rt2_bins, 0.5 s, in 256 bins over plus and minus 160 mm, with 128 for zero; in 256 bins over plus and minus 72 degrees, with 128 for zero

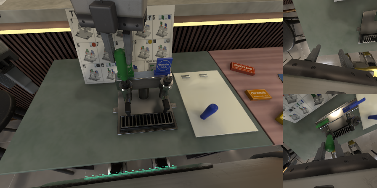R 339 17 259, 0 0 -100, -27 -96 1, 28. L 321 274 210, 0 0 -100, -34 -94 0, 59. Base. Head -6 55. Camera 112 -8 427, 57 -6 -82, -10 -99 0

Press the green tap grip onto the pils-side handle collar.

0 127 128 109 128 128 128 212 128 128 128 128 128 128 117 128 128 128 128 128
